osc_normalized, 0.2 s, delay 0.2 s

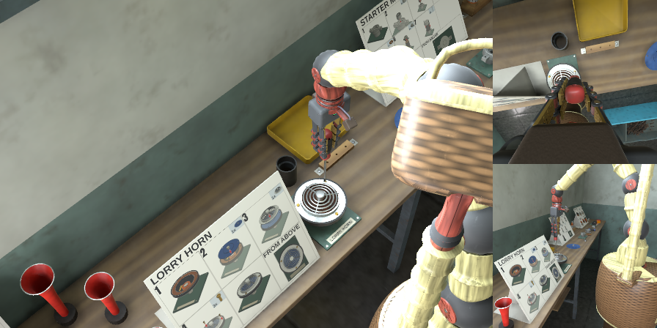R 562 68 248, 0 0 -100, 24 -97 0, 30. Base. Camera -312 505 1552, 56 -14 -82, -34 -94 -7

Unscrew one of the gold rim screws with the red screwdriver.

[-0.002, -0.002, 0.001, 0.001, -0.001, 0.641, 0.99, 0.000, 0.000, 0.000]
